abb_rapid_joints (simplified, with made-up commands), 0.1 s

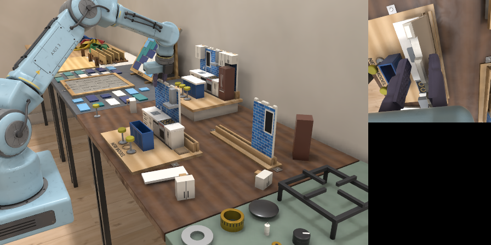R joints -37 48 -28 70 17 78 70, 637 292 199, 0 26 -96, 100 0 -1, 26. Torso joints 583. Base. Camera 88 -906 568, 44 82 -38, 88 -48 -2
MoveAbsJ [-36.9,48.3,-27.8,70.1,17.0,77.5,69.9], v10, fine, tool0;
g_MoveTo 25.7;
Set_torso [583.3];
Set_base [0.0,0.0,0.0];

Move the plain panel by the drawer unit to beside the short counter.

MoveAbsJ [-37.1,47.9,-27.8,70.7,17.1,77.3,70.0], v30, fine, tool0;
Set_base [0.0,0.1,0.0];
